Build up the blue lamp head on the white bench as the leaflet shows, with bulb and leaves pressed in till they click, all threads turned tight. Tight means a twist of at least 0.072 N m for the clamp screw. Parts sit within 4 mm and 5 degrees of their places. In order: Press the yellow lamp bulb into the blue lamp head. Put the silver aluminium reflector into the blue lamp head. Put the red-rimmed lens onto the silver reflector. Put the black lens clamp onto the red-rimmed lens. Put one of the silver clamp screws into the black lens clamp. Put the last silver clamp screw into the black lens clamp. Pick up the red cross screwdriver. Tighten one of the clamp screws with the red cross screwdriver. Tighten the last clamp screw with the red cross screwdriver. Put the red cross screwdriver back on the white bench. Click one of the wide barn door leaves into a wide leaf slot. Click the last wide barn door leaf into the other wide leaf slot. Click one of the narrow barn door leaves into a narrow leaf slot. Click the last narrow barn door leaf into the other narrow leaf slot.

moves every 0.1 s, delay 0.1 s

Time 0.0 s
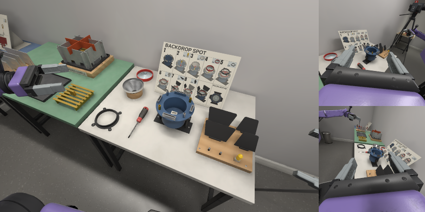C549 R581582289423516562552458575094e612594175 L422579351596507528528500404094e372596254 E513549

hold
B501500503
B502500510
B504500520
L499500500 B506500531
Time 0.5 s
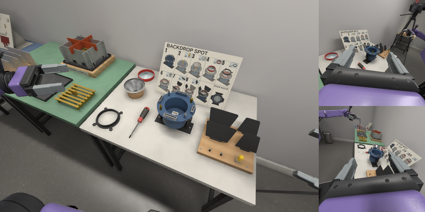C549 R581582289423516562552458575094e611594174 L422579351596507528528500404094e372596255 E513549

R499500501 B508500540
B510500550
R499500501 L499500500 B512501558
B513501566
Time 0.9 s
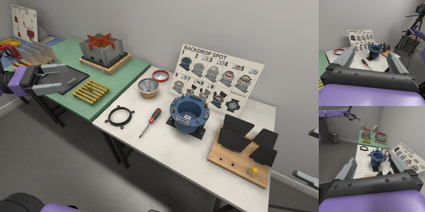C549 R581582289423516562552458575094e610594172 L422578351596507528528500404094e372596256 E513549

L499501500 B514501571
B515501576
L499500499 B517501581
B517501584
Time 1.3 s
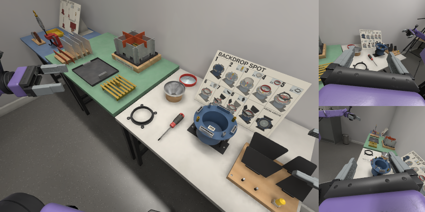C549 R581582290423516562552458575094e610594171 L422579351596507528528500404094e372596257 E513549

R500500501 B517501586
B517502586
B518501585
B517501582
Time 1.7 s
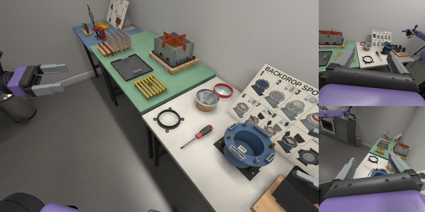C549 R581582290423516562552458575094e610594171 L422579350596507528528500404094e372596257 E513549

B516501579
L500500500 B515501576
B514501569
B513501562
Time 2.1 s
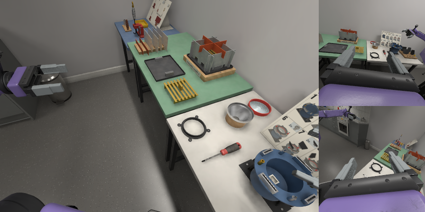C549 R581582290423516562552458575094e611594171 L422579350596507528528500404094e372596256 E513549

B511501554
L501500500 B509501545
B507501535
L501499500 B505501525
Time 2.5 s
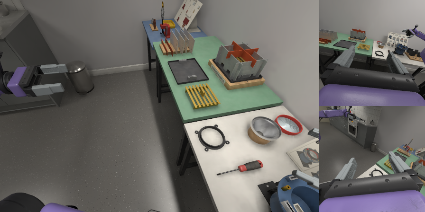C549 R581582290423516562552458575094e611594173 L422579350596507528528500404094e372596255 E513549

R501500499 B503500515
R501500498 L502499501 B501500505
B501500495
B501500485
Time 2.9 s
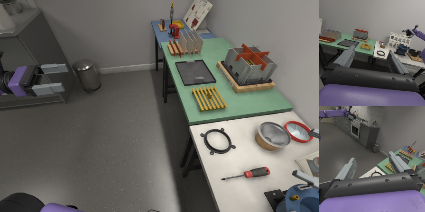C549 R581582289423516562552458575094e612594175 L422579351596507528528500404094e372596254 E513549

B501500475
B501500466
R501500500 L501500500 B501500457
R501500499 L502500500 B502500449
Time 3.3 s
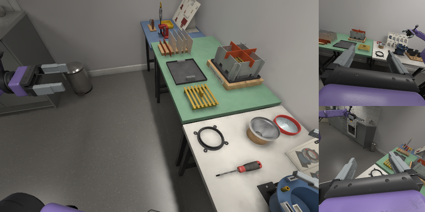C549 R581582289423516562552458575094e612594176 L422579351596507528528500404094e371596252 E513549

B502500441
B503500435
R501500500 B503500429
B503500424
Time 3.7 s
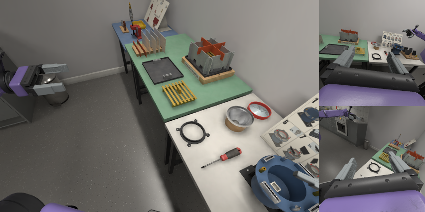C549 R582582289423516562552458575094e613594177 L423579351596507528528500404094e371595251 E513549

B503500419
L501500500 B503500416
B504500414
B504500413
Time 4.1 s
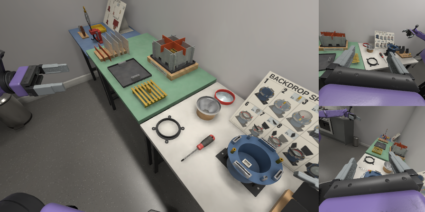C549 R582582289423516562552458575094e613594178 L423579351596507528528500404094e370595250 E513549

B504500413
B503500414
B503500416
B503500419
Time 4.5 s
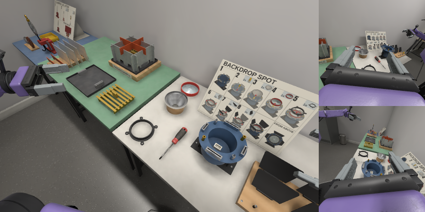C549 R582582289423516562552458575094e613594178 L423579351596507528528500404094e370595250 E513549

B503500423
B503500429
B503500435
B503500442
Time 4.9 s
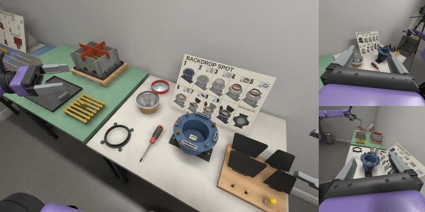C549 R582582289423516562552458575094e612594177 L423579351596507528528500404094e371595251 E513549

L499499499 B502500450
B502500458
R499500500 B501500467
L499500499 B501500476
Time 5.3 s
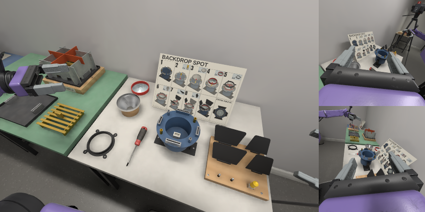C549 R582582289423516562552458575094e612594176 L423578351596507528528500404094e371595253 E513549

B501500486
R499500501 L498500499
R499500501
hold
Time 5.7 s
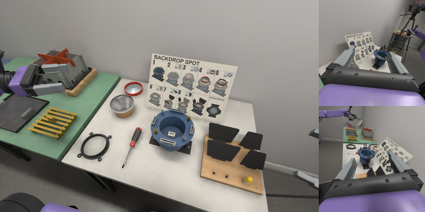C549 R581582289423516562552458575094e611594175 L422579351596507528528500404094e371596254 E513549

hold
L500500500
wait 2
E497503
E486518
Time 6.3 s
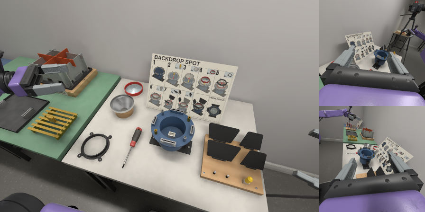C549 R581582289423516562552458575094e612594175 L422579351596507528528500404094e371596254 E513549

E471536
E464544
E472535
hold
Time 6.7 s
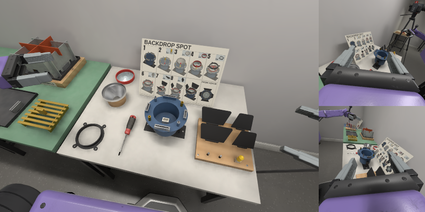C555 R576581297418516555545458579094e616592186 L412577345593507536536500407094e370594244 E508555

hold
hold
hold
hold
hold
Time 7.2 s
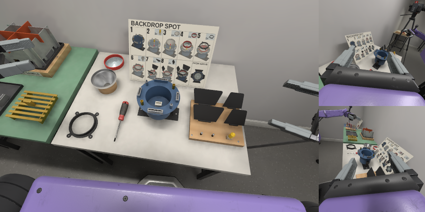C559 R572579302415516550541458581094e619591193 L406576341591507541541500409094e370593238 E504559

hold
R500499501
R499496503501501502500
R499492507503502504500e502499502
R498487511504503506500e504497504
R498482515505504508500e506495506
R499478520506506511500e507496506
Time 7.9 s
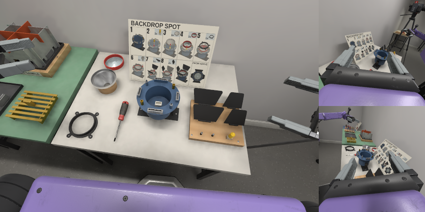C559 R572577304416512552543458580094e619591194 L406576341591507541541500409094e370593238 E504559

R501476524507509513500e507495508
R504475529507512514500e508495510
R507475533506514515500e510493512
R511477537505517515500e510494514
